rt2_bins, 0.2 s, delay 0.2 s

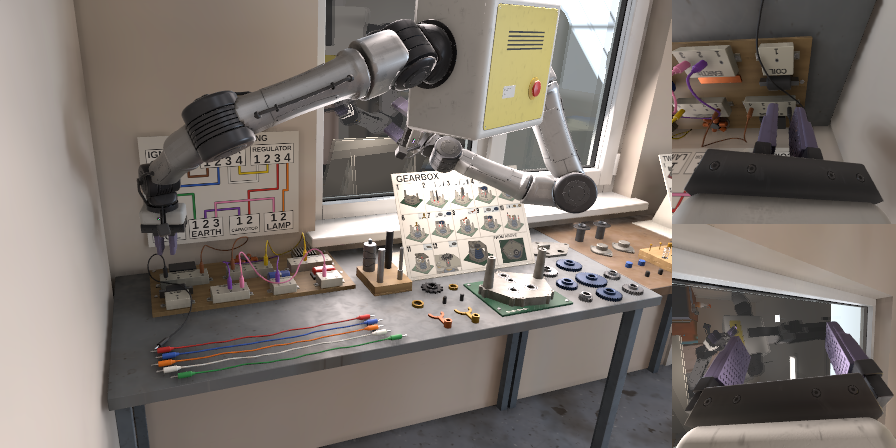R 283 -63 1185, 85 20 48, -52 38 76, 94. L 468 530 914, 9 -6 -99, 62 78 1, 17. Base. Camera -616 1082 1411, 65 -67 -35, -71 -70 3

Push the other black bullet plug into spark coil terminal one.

0 128 128 128 128 128 128 0 109 134 124 153 154 113 209 128 128 128
